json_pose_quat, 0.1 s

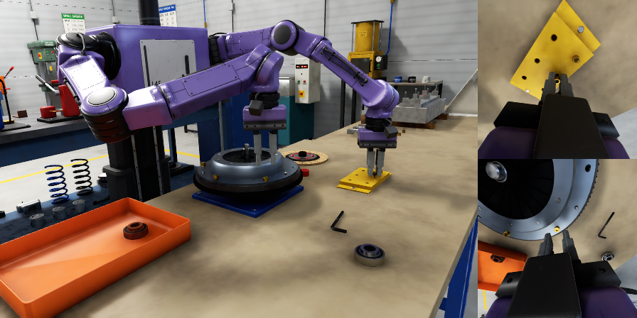R 510 -51 133, 0 0 -100, 81 59 0, 22. L 645 280 35, -1 0 -100, 86 51 -1, 12. Base. Camera 983 -679 361, -64 72 -28, 76 65 -5
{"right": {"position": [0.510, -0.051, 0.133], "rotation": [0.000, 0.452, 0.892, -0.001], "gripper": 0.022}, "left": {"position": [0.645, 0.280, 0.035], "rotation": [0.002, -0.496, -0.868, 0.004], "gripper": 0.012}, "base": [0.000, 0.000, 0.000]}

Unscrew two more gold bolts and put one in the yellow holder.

{"left": {"position": [0.646, 0.280, 0.029], "rotation": [0.001, -0.496, -0.868, 0.003], "gripper": 0.000}}
